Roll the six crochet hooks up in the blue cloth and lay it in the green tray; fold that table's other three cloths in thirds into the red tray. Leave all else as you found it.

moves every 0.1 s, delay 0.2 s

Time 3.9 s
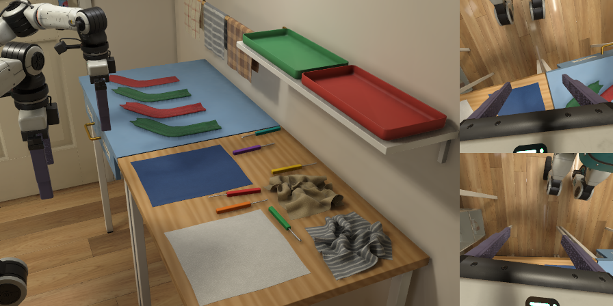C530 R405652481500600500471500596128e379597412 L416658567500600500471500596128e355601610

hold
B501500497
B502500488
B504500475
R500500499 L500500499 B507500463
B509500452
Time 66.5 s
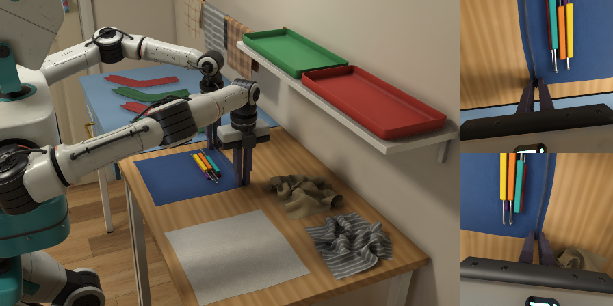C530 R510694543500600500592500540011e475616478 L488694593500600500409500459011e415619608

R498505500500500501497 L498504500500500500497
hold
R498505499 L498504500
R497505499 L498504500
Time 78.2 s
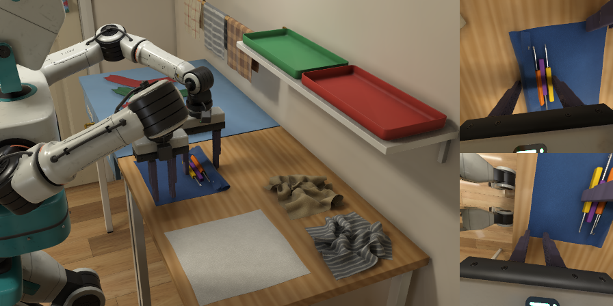C530 R460691522500600499592500540032e472596453 L482694561500600500408500460075e419615601

L502500501
L501500501500500500497
L501500501
L501500501500500500497
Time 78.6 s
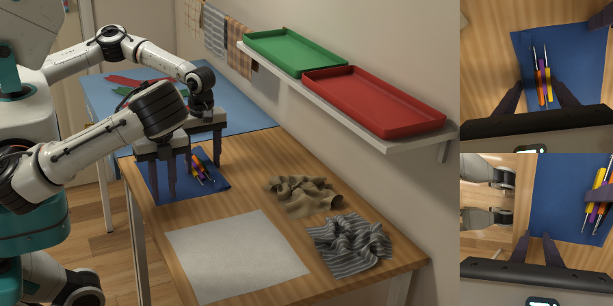C530 R460691522500600499592500540032e472596453 L483694561500600500408500460069e420615600

L501500500
L501500500500500500497
L500500500
L500500500500500500497
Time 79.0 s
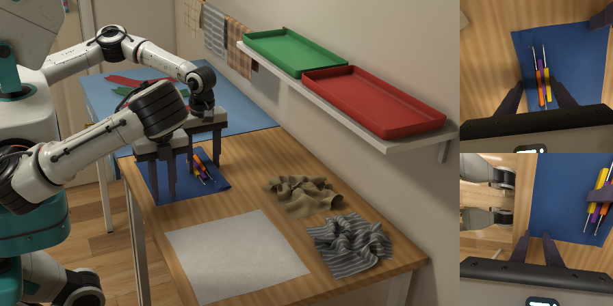C530 R460691522500600499592500540032e472596453 L483694561500600500408500460063e420615600

hold
L500500500500500500497
hold
L500500500500500500497
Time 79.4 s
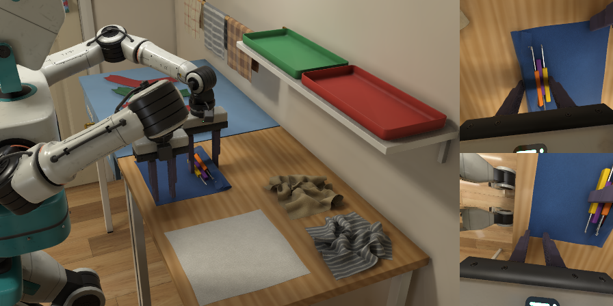C530 R460691522500600499592500540032e472596453 L483694561500600500408500460057e420615600

hold
L500500500500500500497
hold
L500500500500500500497
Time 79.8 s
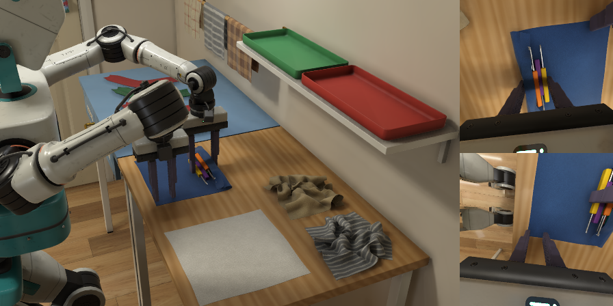C530 R460691522500600499592500540032e472596453 L483694561500600500408500460051e420615600

hold
L499500500500500500497
hold
L500501500500500500497
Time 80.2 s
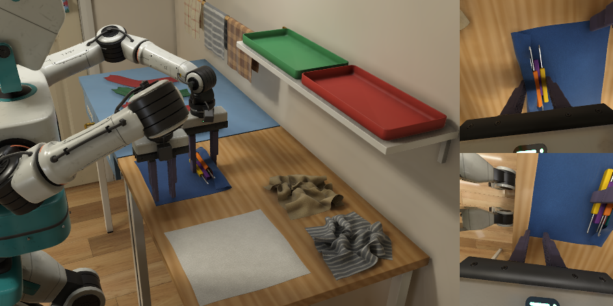C530 R460691522500600499592500540032e472596453 L483693561500600500408500460047e420615600

hold
hold
hold
hold
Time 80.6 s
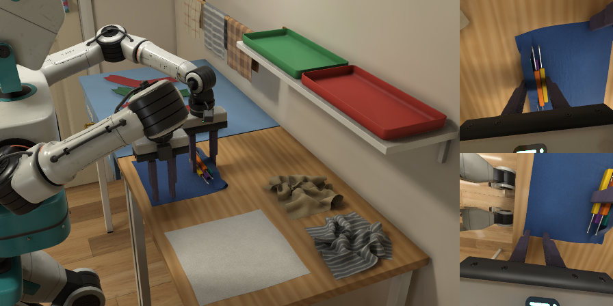C530 R460691522500600499592500540032e472596453 L483694561500600500408500460046e420615600

hold
hold
hold
hold
